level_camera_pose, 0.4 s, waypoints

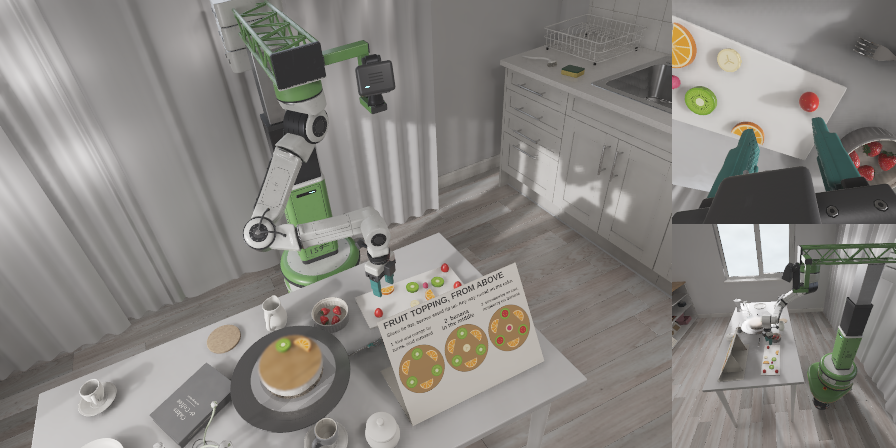R -23 1083 1060, 0 100 1, -64 1 -77, 55. Base. Camera 1199, -10 60 79, 99 16 0
R494771515500600501436501423055 B500500500

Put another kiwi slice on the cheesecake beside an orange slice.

R518785535500600501435500424055
